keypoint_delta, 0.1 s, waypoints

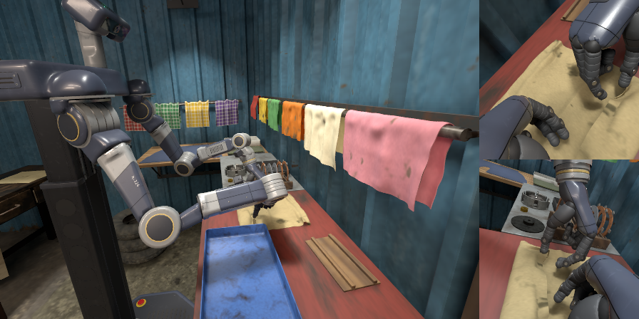R 40 425 746, -27 92 27, 27 -20 94, 12, tips 15 27 125, 15 66 125, 6 43 72, -9 40 66, -21 39 59. L 35 424 859, -30 95 -11, -91 -25 33, 24, tips 15 -27 124, 24 -66 125, 6 -66 125, -10 -40 66, -22 -39 60. Base. Camera 1290, -1 29 96, 100 5 0

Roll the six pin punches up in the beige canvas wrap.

R480477498524506502537503506t500498500i500502500m500500502r500500500l500500500 L486474518518509501526501491t500501500i500499500m500500500r500500500l501500499 B500500500
